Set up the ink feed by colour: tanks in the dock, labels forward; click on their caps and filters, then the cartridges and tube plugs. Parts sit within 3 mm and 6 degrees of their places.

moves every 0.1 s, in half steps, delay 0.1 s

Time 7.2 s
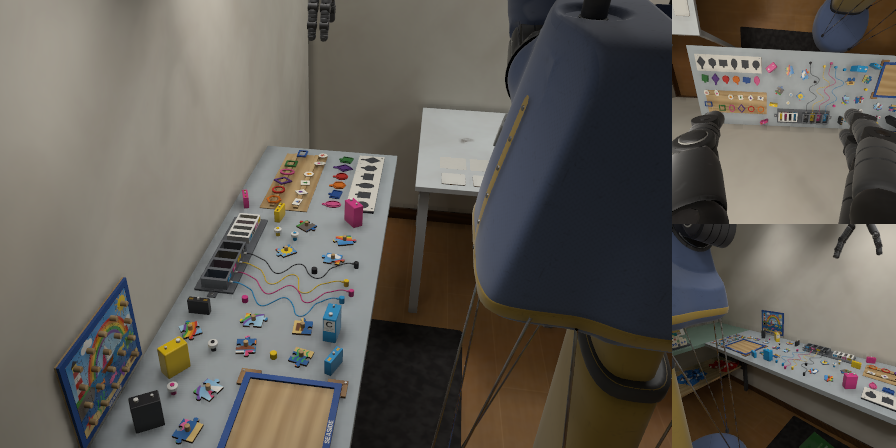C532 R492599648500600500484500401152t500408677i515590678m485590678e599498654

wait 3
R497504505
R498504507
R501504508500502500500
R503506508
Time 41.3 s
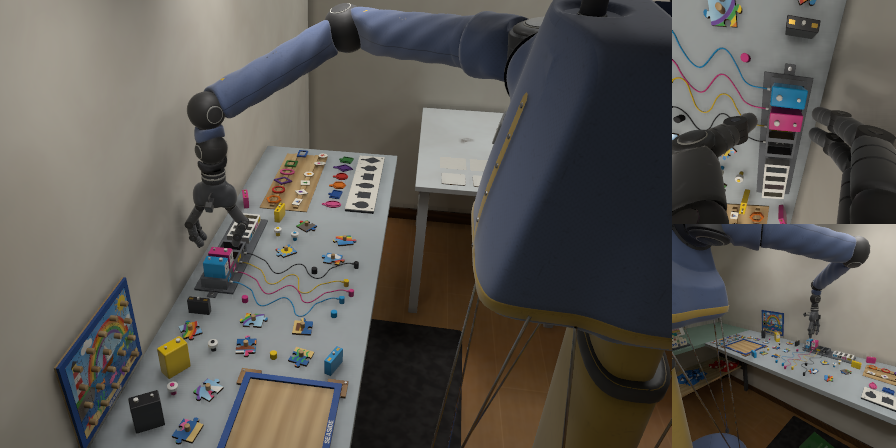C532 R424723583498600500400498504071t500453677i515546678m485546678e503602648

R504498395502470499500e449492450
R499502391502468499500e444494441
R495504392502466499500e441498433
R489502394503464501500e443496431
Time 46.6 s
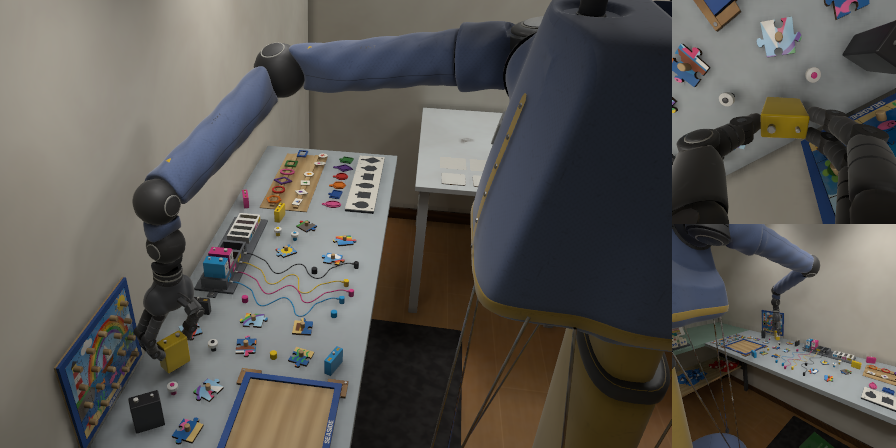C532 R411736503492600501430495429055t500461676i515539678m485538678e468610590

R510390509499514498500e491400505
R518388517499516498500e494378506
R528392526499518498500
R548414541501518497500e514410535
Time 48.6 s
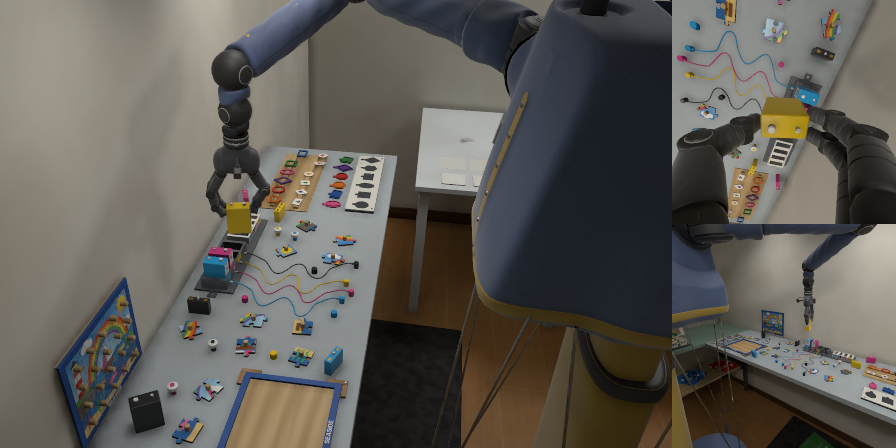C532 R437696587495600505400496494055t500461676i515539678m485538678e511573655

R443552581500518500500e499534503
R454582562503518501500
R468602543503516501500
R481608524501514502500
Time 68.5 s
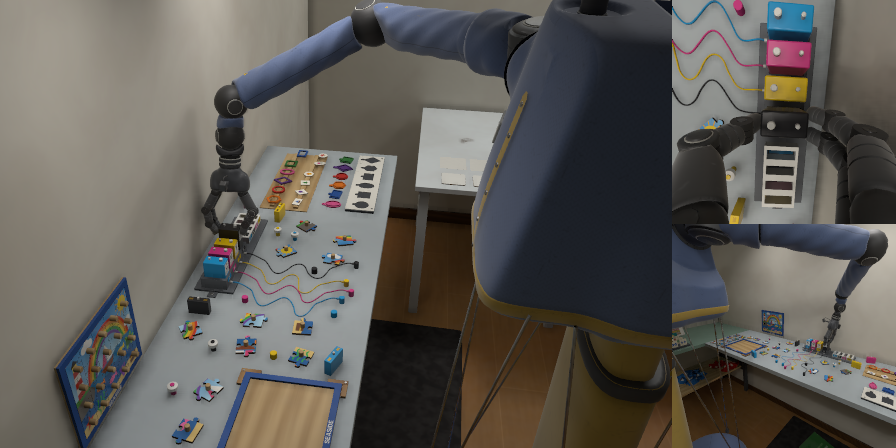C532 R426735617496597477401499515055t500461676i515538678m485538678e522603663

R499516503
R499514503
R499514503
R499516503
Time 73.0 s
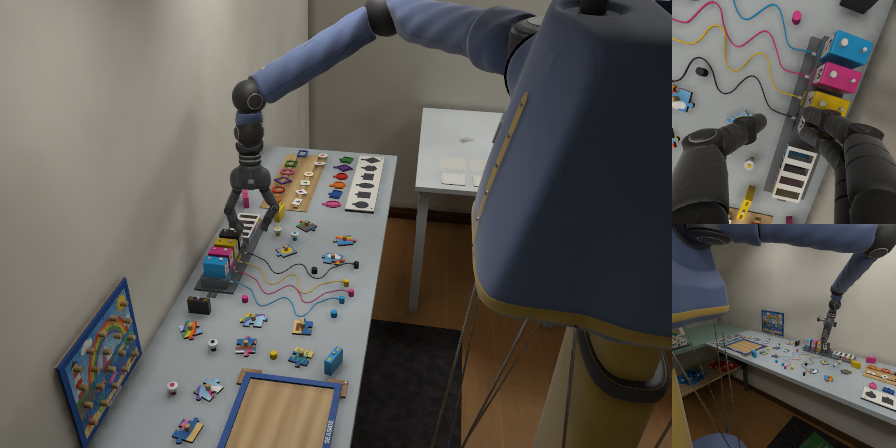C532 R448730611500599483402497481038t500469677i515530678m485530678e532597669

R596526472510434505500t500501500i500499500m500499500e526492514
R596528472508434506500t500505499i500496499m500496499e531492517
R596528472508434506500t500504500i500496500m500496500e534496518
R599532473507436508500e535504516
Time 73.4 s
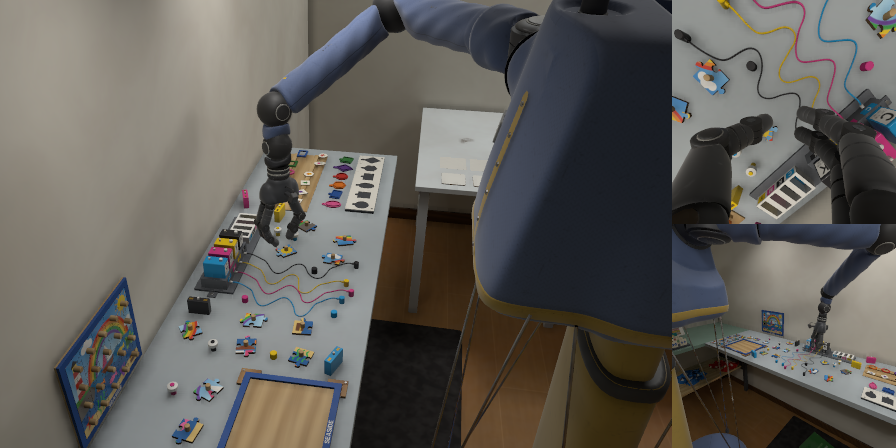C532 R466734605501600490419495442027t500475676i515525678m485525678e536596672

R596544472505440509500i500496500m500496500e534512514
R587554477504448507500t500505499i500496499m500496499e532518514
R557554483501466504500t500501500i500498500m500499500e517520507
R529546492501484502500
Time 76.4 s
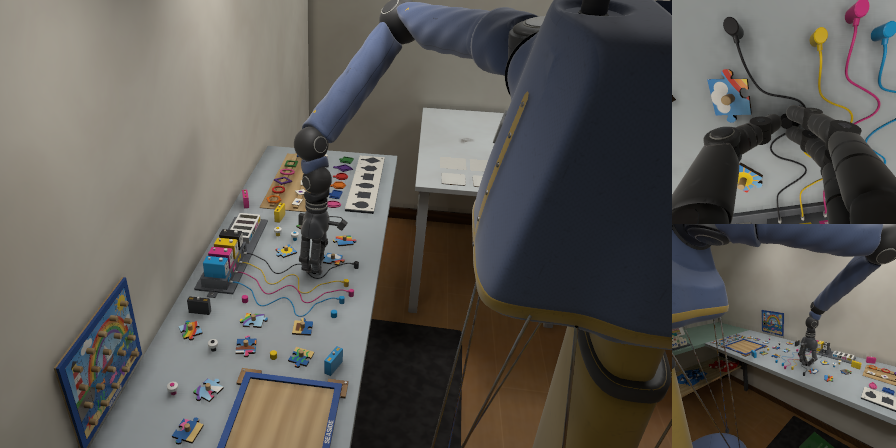C532 R487753599498600494468494406006t500484677i515511679m485514679e542604673

Ri500493499
Ri500493499
Rt500503499i500498499m500499499
Rt500506498i500496498m500496499
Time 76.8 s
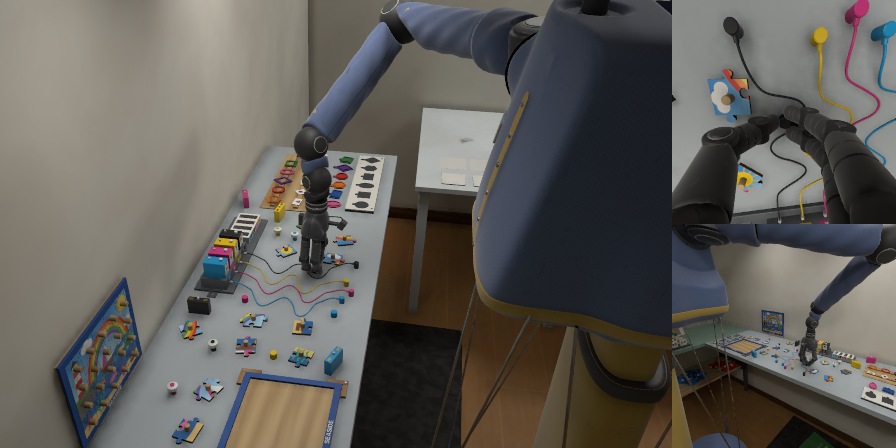C532 R487753599498600494468494406006t500483677i515508679m485513678e542604673

Rt500508497i500495497m500495498
Ri500494497
R498498501t500505498i500495498m500497499
R497488503i500496498e500486500
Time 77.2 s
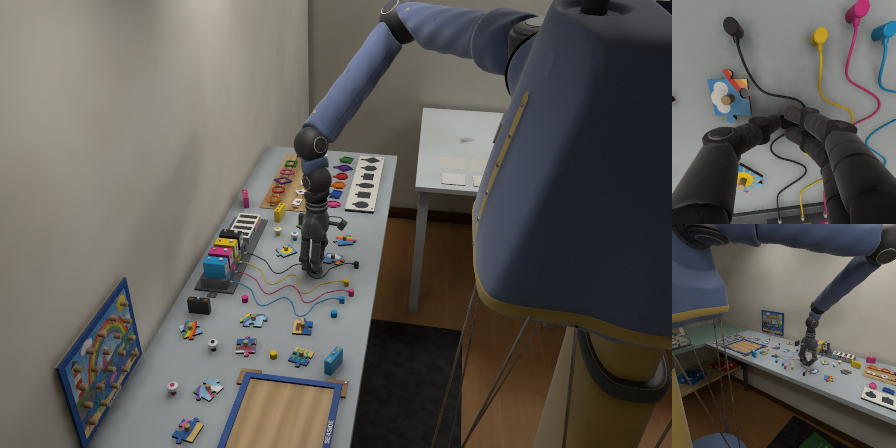C532 R487753599498600494468494406004t500484677i515508679m485512678e542604674

R484474508e499474503
R458464514500502500500
R435460520500504500500
R416460526499508498500
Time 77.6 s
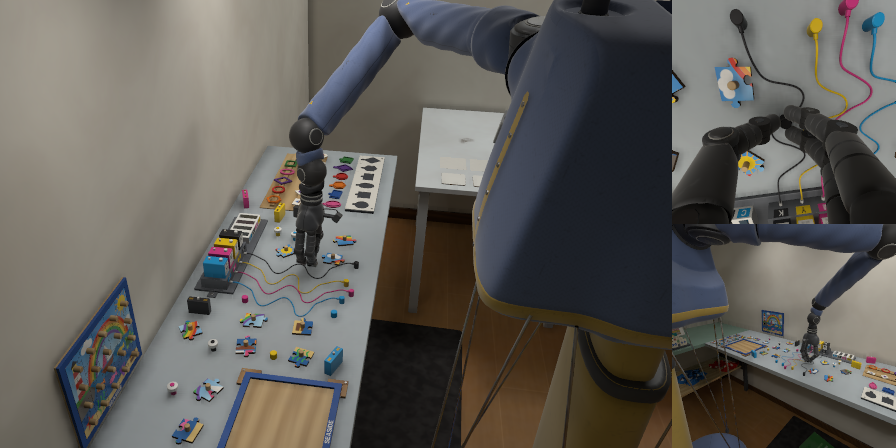C532 R480745601498600494467494406004t500484677i515509678m485512678e540599673

R409462531499508498500e468474486
R403464533500510500500e465472484
R405466532502510499500
R405468532502510499500
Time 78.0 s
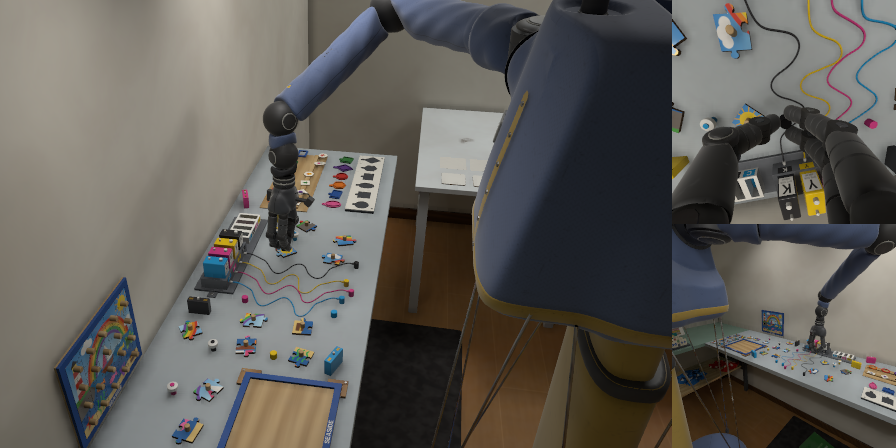C532 R461737608498600494460494409004t500484677i515509678m485512678e533595670

R405468530500510500500
R405470530501510502500e463478479
R409472531501508502500
R415476529500506500500
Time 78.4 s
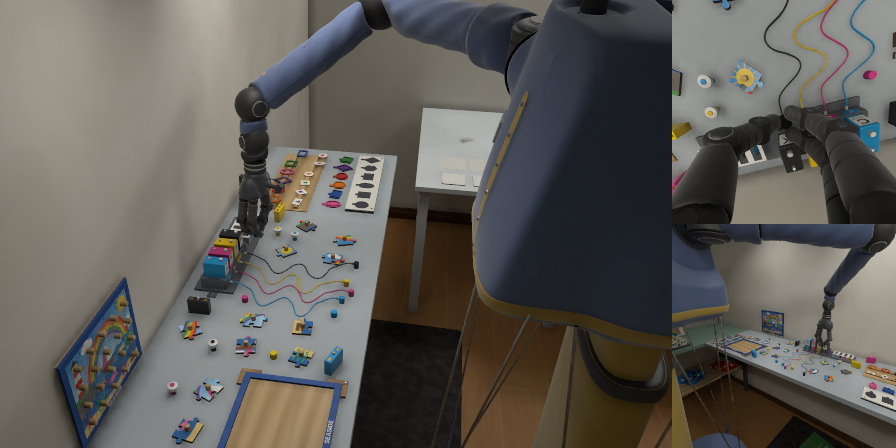C532 R443731613498600494455494411004t500484677i515509678m485512678e526593666

R434490523500504500500
R455502515
R478508510
hold
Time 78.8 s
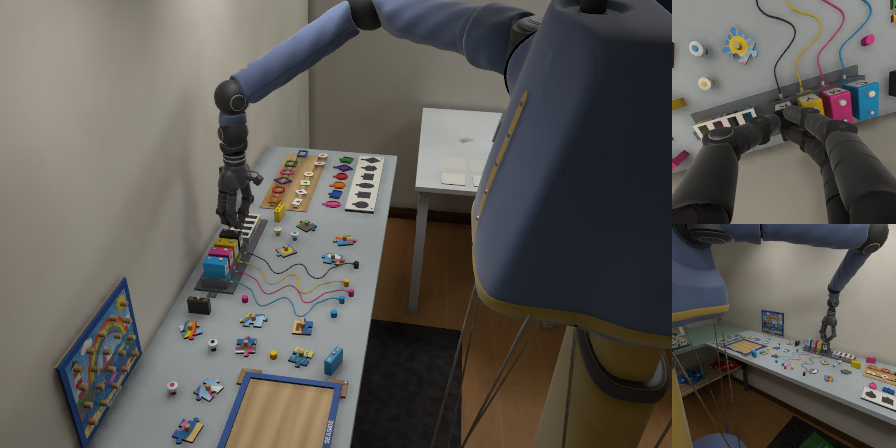C532 R431728617498600494452494412004t500484677i515509678m485512678e519592661

hold
hold
hold
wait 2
R496504501
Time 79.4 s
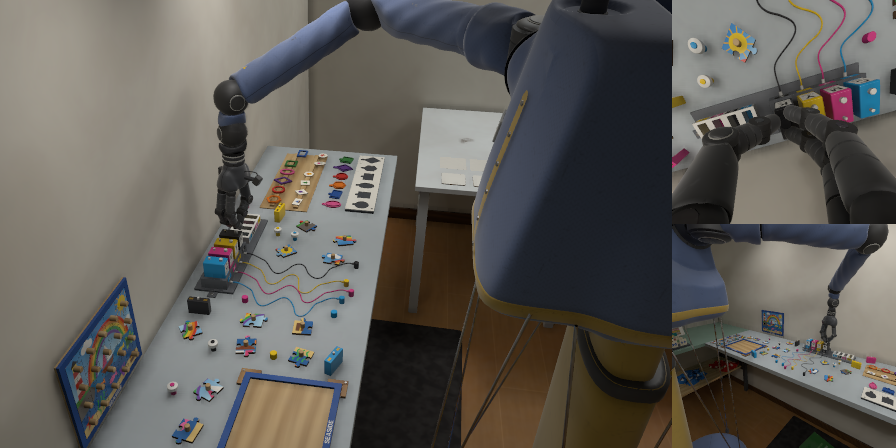C532 R431728617497600494453494412004t500484677i515509678m485512678e519592661

hold
hold
hold
R499510503
R499514503499500503500
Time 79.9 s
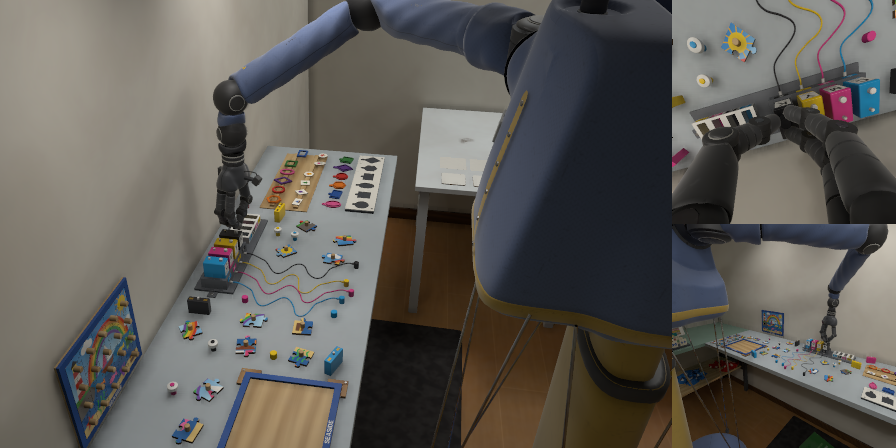C532 R431729617497600494453494412004t500484677i515509678m485512678e518592661

R499520503
R499522503e503500501
R498520501
R499516503
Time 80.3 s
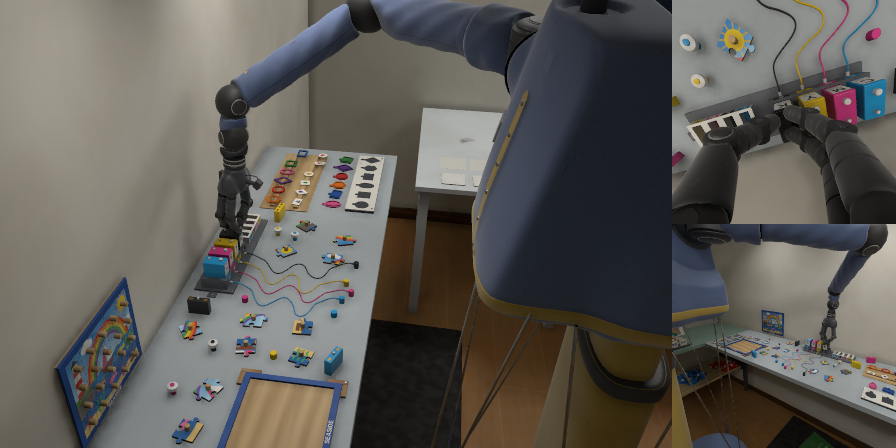C532 R431732617496600494453493412004t500484677i515509678m485512678e518593661

hold
Rm500496498
Rt500505498m500495498
Rt500506498i500495498
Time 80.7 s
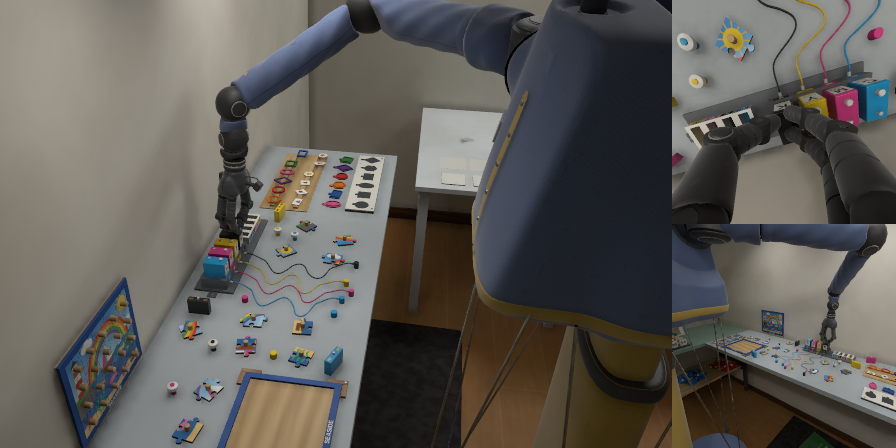C532 R431732617496600494453493412003t500485677i515509678m485512678e518594661

Rt500505499i500496499m500496499
Rt500501500i500499500m500499500
Rt500499500i500501500m500501500
Rt500497500i500502500m500502500
Rt500496500i500503500m500503500
Rt500495500i500504500m500504500
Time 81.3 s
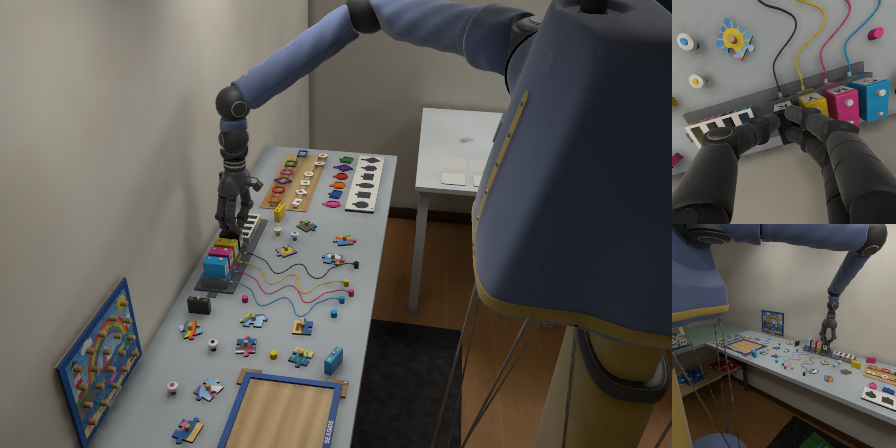C532 R431733617496600494453493412008t500482677i515511679m485514678e518594661

Rt500497500i500511500m500507500
Ri500511499m500507500
Ri500507499m500504500
Ri500501500m500500501
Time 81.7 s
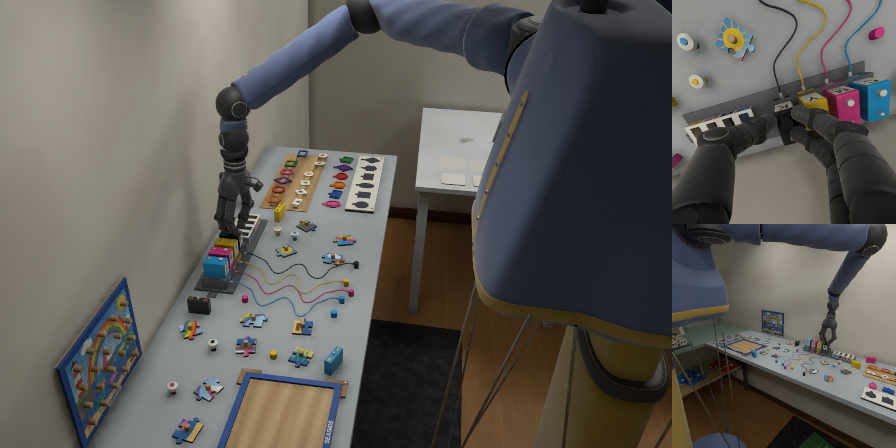C532 R431733617496600494453493412019t500479677i515520678m485521678e518594661

R496502501m500498500
R496494501
R499484503
R498482507494500502500
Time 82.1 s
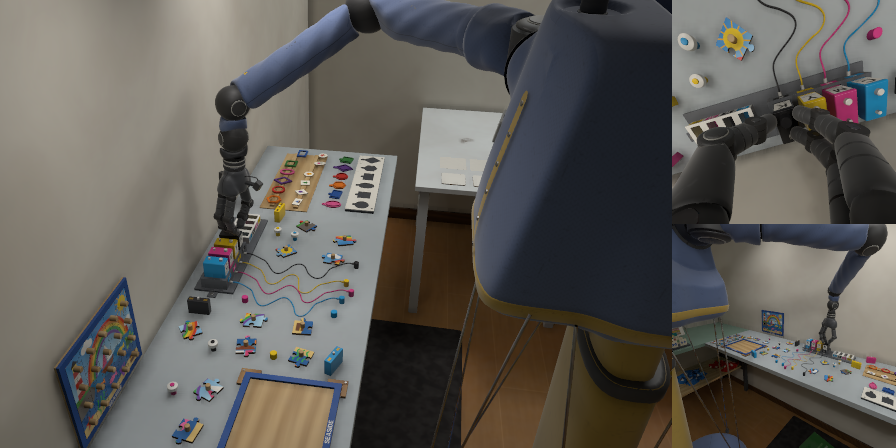C532 R430731617496600494453493412018t500479677i515520678m485520678e519593661

R496488514491500503500
R494496527486500503500
R493502534482500504500
R493508528487500505500
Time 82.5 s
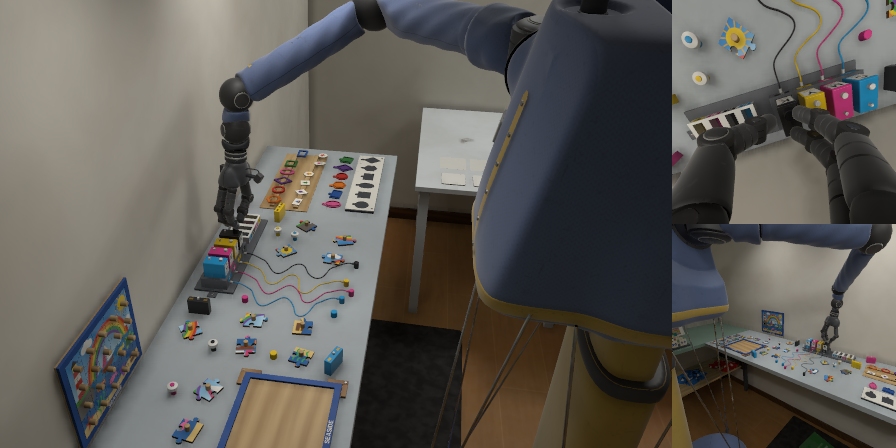C532 R430728621494599485453484413018t500479677i515520678m485520678e524593665

R495514516492502503500
R497516505
R501518504
R501520504
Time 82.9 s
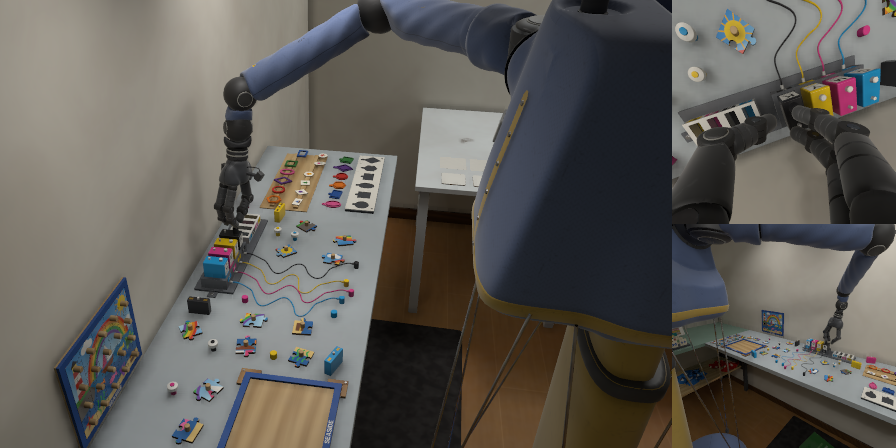C532 R429730622492598481453480414018t500479677i515519678m485520678e526595666

R503524503
R504528505
R506532504
R506538504e502504499
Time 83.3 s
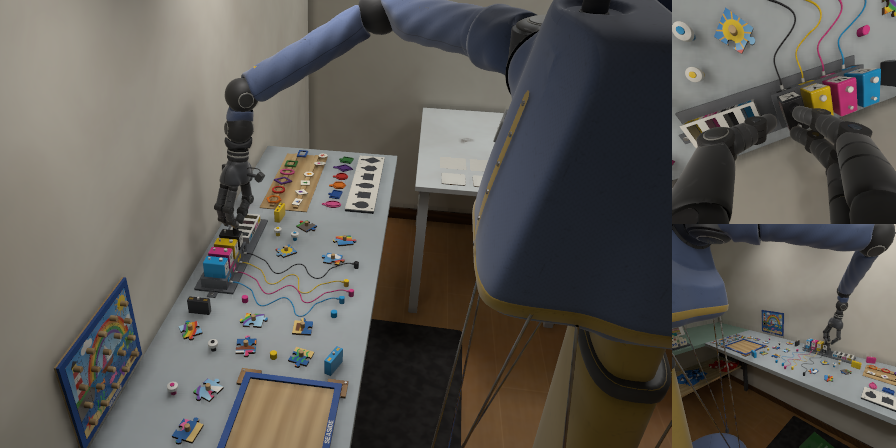C532 R429731622491598480453479415019t500479677i515521676m485520678e527596666

R508542506i500499503e497506499
Ri500499504e497506499
R508536506i500499505
R506526504
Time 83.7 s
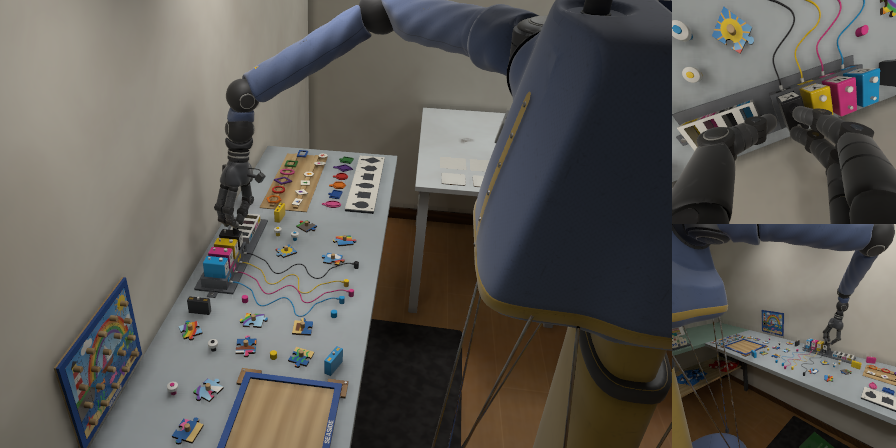C532 R429731622491597479453477415018t500479677i515520675m485520678e527596666

R501512504i500499505
R501502502i500499505
R498494501
R498496501i500499502
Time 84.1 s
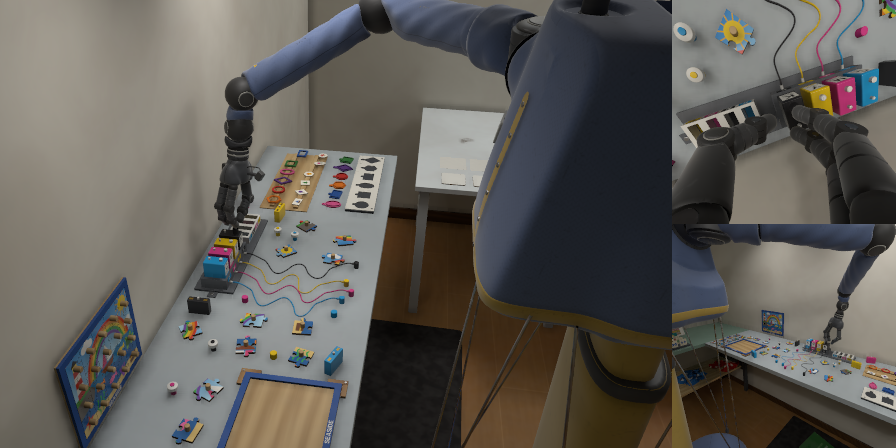C532 R429730623492598480452479415018t500479677i515520680m485520678e527595666

R498498501
Ri500500498
Ri500500497
R499504503e510502505
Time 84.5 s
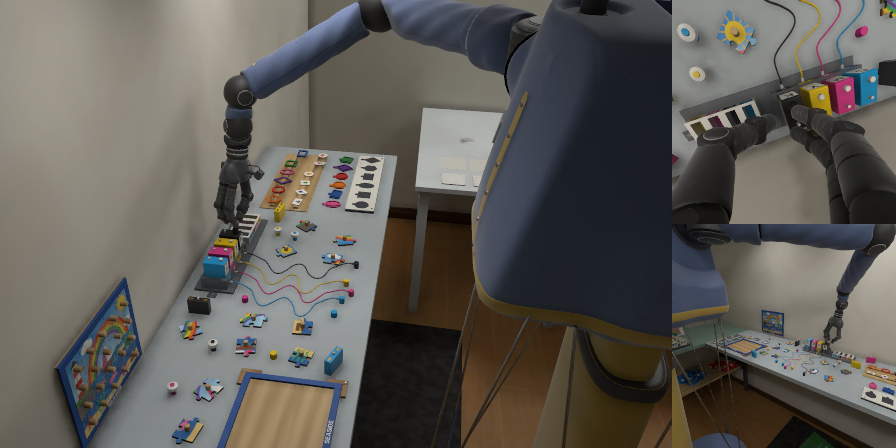C532 R429729623492598482452480414018t500479677i515519679m485520678e526594666

R501494496
R505484484
R514482453
R525498424502500499500
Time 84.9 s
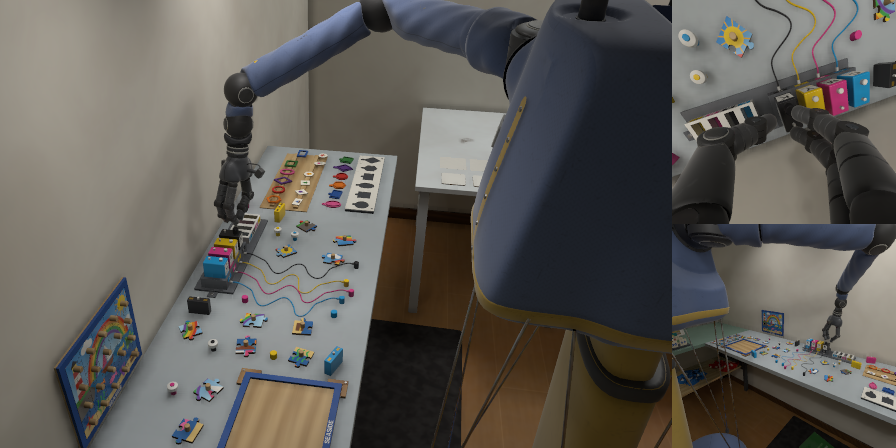C532 R431725618492598482452480414018t500479677i515519678m485520678e528594667

R531510405e487502494
R532514401504498499500e481500487
R532516401e471504482
R531516399503500497500e467508477
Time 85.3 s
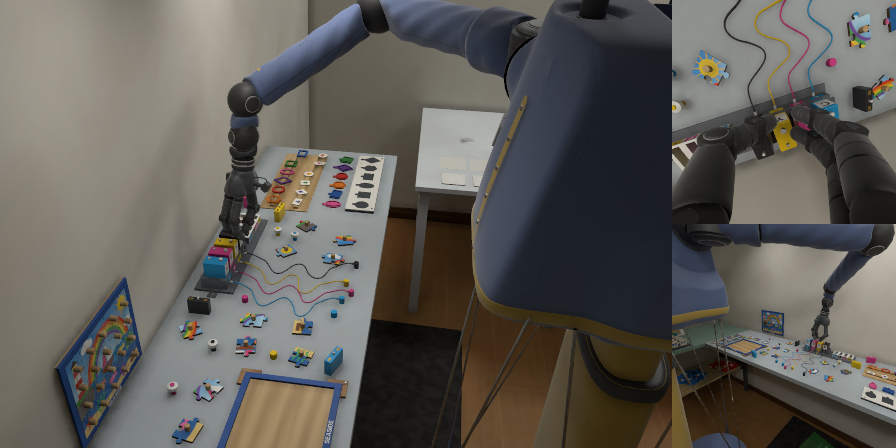C532 R437727600493598484453483413018t500479677i515519678m485520678e525595665

R535520399e461512473
R531516399502500499500
R534522402503500497500
R534516400503500497500e449510460
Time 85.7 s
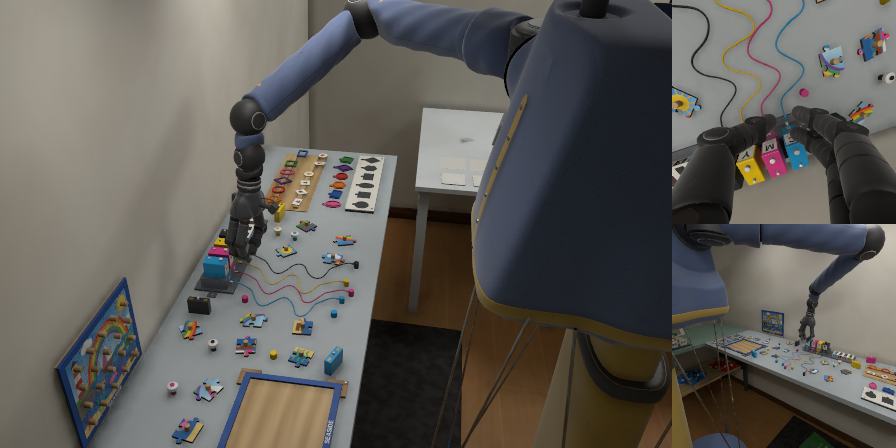C532 R445730575494599487452486413018t500479677i515519678m485520678e515598658

R534520400503500497500e445512455
R534520400504500499500e443516450
R532518401504500499500e438514441
R534518400503500497500
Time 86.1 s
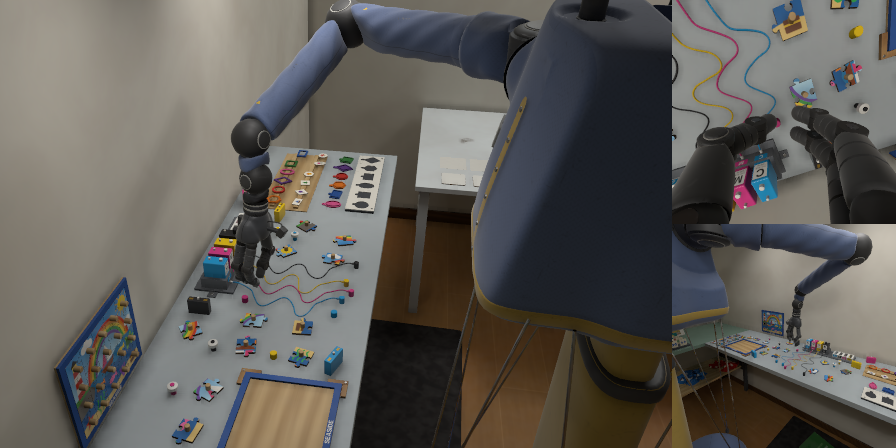C532 R453733554495599491452490413018t500479677i515519678m485520678e503601648

R534518400503500497500
R534518400
R532522401501500497500e437524420
R532528402503500497500e434522412
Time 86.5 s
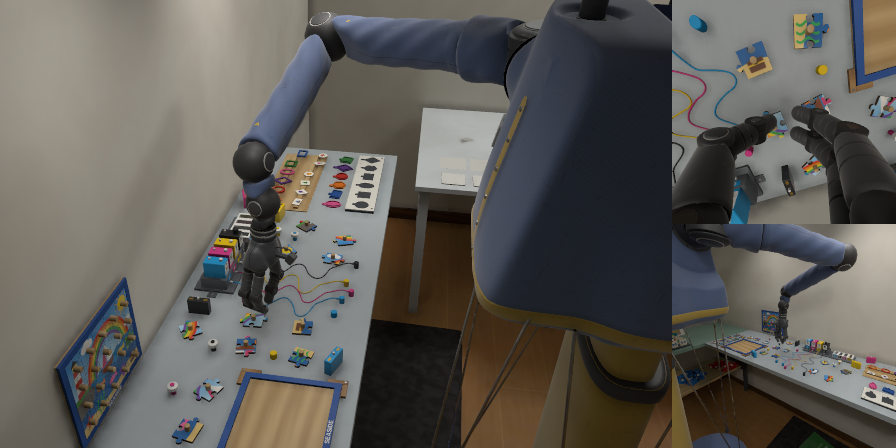C532 R460737532497600493451492413018t500479677i515519678m485520678e490607633

R530538409
R526546421502498499500
R518546447
R509538476500500500500
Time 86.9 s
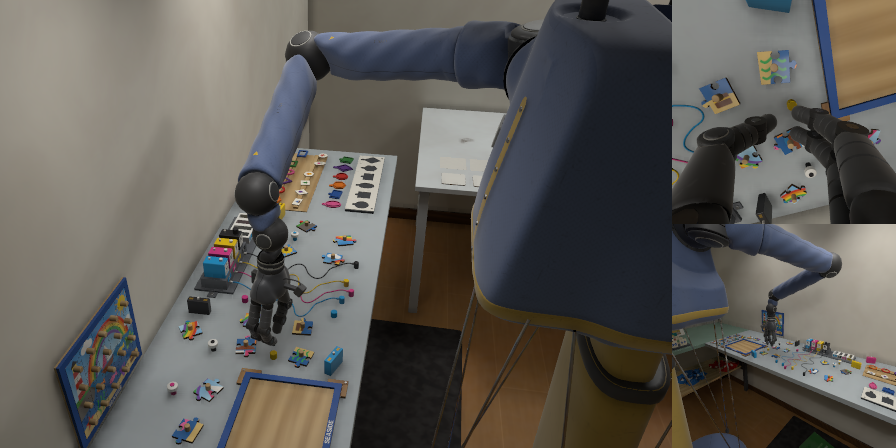C532 R466745516498600495452495412018t500479677i515519678m485520678e482615618

R501524496
hold
hold
hold
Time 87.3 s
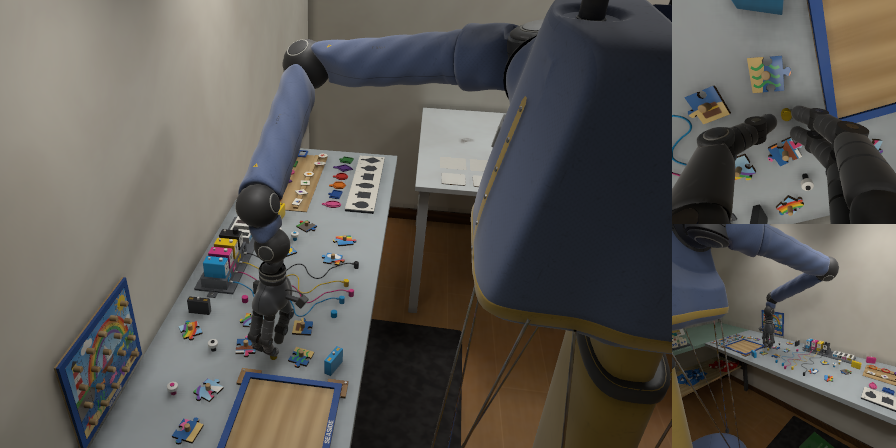C532 R466748515498600495452495413018t500479677i515519678m485520678e481617617

hold
R499502503
hold
hold
R499502503
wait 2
R499510503
R501516502
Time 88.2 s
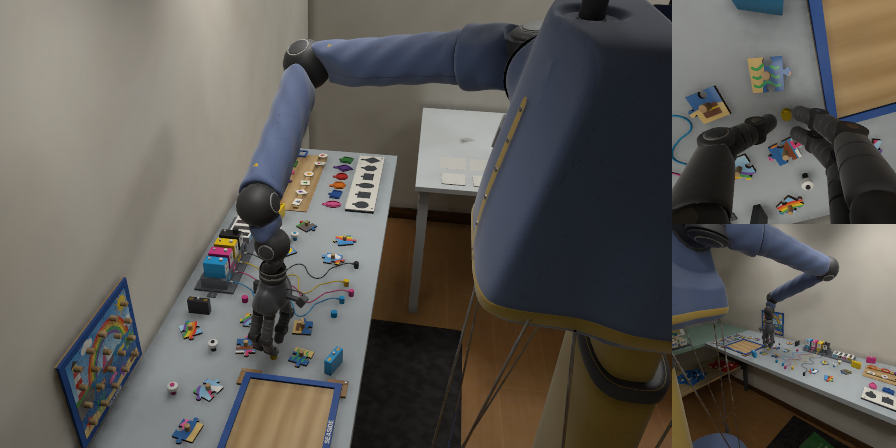C532 R466748515498600495452495413018t500479677i515519678m485520678e481617617

R501524502
R499526503
R499524503e493506485
R497516503e493504485
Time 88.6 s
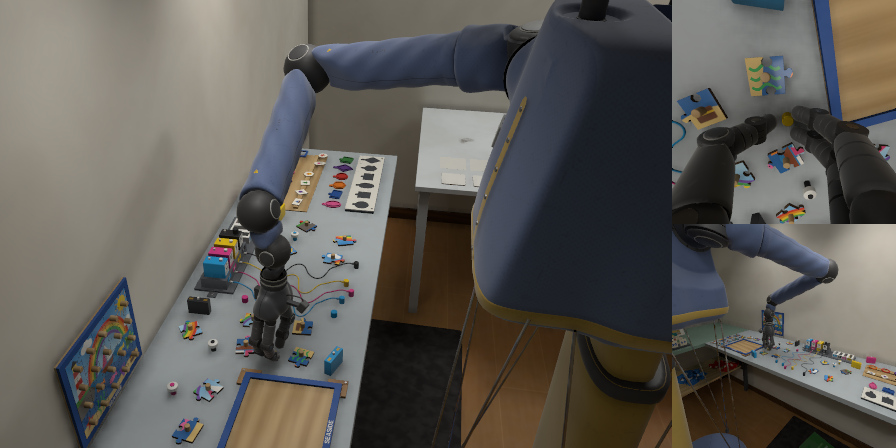C532 R466752515498600495452495413018t500479677i515519678m485520678e482620617

R496508501e494502489
hold
hold
R501504502
hold
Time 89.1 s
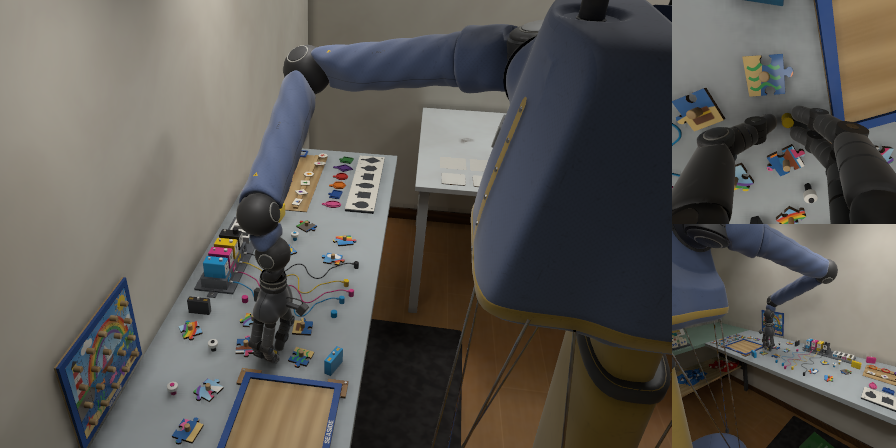C532 R466753515498600495452495413018t500479677i515519678m485520678e482620616

hold
Rt500506500i500495500m500495500
hold
Rt500506500i500495500m500495500
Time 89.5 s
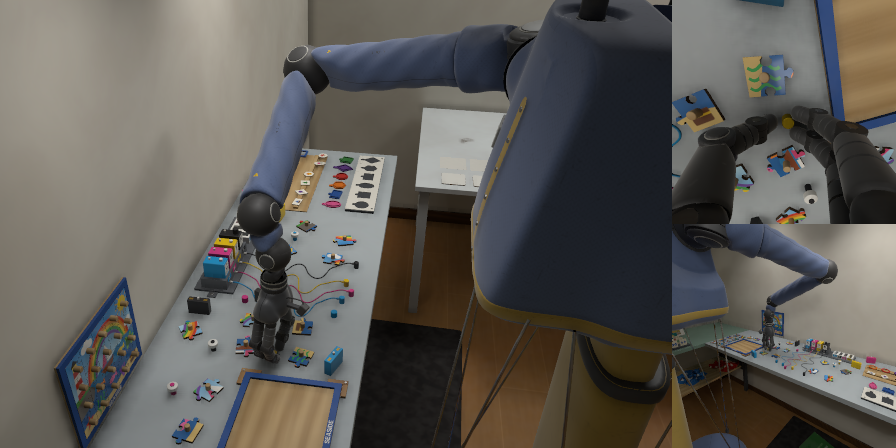C532 R466753515498600495452495413011t500483677i515516678m485516678e482620616

Rt500506500i500495500m500495500
Rt500503500i500494500m500495500
Rt500502499i500499500m500499500
Rt500505497i500497498m500498498
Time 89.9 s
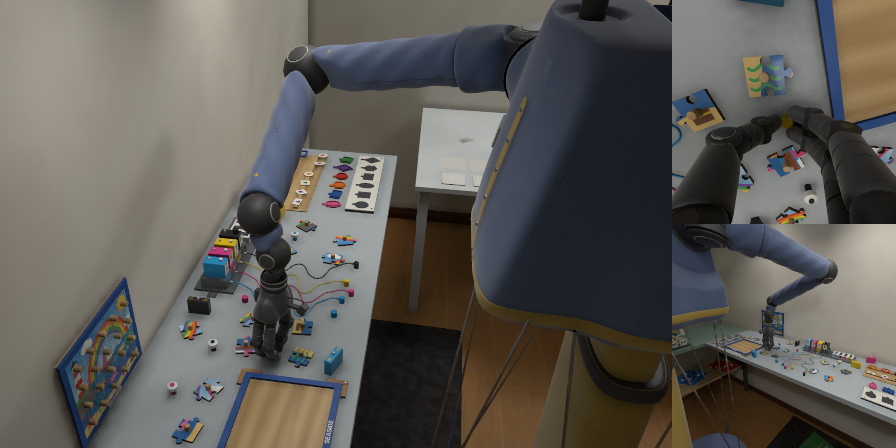C532 R466753515498600495452495413006t500485678i515513679m485513679e482620616

Rt500508496i500496497m500496497
R497496503t500507497
R497484505i500495498
R491472522m500496499
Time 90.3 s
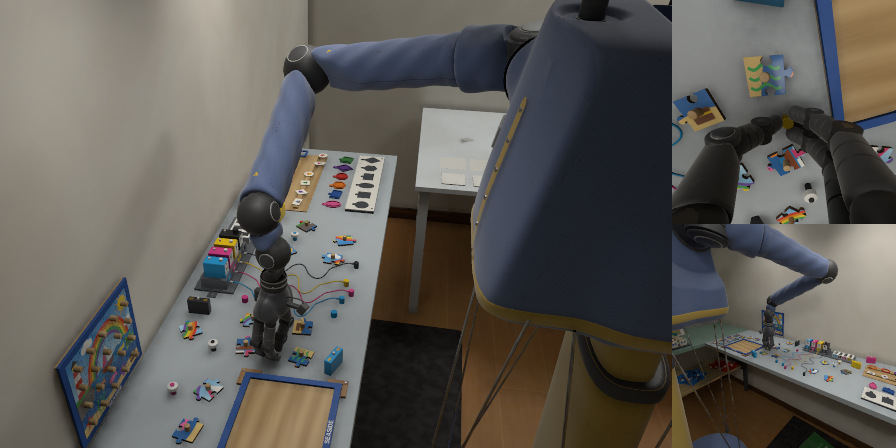C532 R466752515498600495452495413004t500487676i515513678m485513677e482619617

R479466549
R468464574500502500500e520454546
R463466591499504498500
R459466598499506498500
